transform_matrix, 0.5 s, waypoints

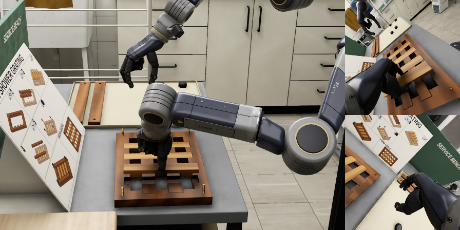R 498 -269 1014, 0 0 -100, 100 0 0, 44, tips 15 17 124, 24 76 126, 7 76 126, -10 40 66, -21 39 60. L 512 88 933, 0 0 -100, 14 99 0, 16, tips 15 -25 124, 15 -68 125, 7 -45 62, -10 -43 56, -22 -42 51. Base. Camera 733 1140 1545, -21 -89 -41, -98 22 2
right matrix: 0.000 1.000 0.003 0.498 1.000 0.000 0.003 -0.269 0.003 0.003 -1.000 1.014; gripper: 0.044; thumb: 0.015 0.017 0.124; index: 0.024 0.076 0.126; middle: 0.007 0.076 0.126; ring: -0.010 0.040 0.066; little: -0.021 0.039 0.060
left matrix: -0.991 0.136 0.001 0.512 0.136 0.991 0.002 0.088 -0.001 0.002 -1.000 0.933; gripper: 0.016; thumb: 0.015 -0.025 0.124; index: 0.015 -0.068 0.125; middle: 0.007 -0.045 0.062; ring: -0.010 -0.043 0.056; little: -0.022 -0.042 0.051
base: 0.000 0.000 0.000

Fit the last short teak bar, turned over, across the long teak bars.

right matrix: 0.001 1.000 0.000 0.498 1.000 -0.001 0.008 -0.269 0.008 0.000 -1.000 1.015; index: 0.023 0.076 0.126; ring: -0.010 0.040 0.065; little: -0.021 0.039 0.058
left matrix: -0.991 0.133 -0.001 0.511 0.133 0.991 0.001 0.092 0.001 0.001 -1.000 0.923; gripper: 0.000; thumb: 0.016 -0.036 0.122; index: 0.016 -0.058 0.123; ring: -0.010 -0.044 0.056; little: -0.021 -0.041 0.051
